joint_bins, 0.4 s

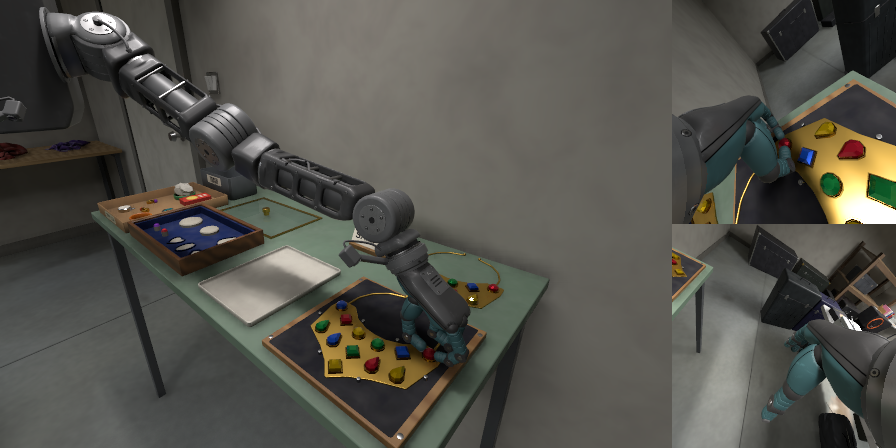R joints 23 -4 -57 120 -15 -115 49, 384 71 203, 0 0 -100, 100 0 0, 96, tips 15 -12 123, 21 106 124, 4 106 125, -13 107 122. L joints 46 33 -5 29 33 -43 -9, 659 616 14, 0 0 -100, -94 -35 0, 6, tips 18 -32 105, 18 -61 108, 7 -45 62, -10 -43 55. Torso joints 440. Base. Camera 948 322 394, -83 40 -39, 44 90 -2

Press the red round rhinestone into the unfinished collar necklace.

128 127 128 127 128 129 128 255 128 128 128 128 128 128 128 128 128 128 128 128 134 130 127 130 127 121 129 30 127 138 130 126 117 131 128 128 128 128 128 128 128 128 128 128
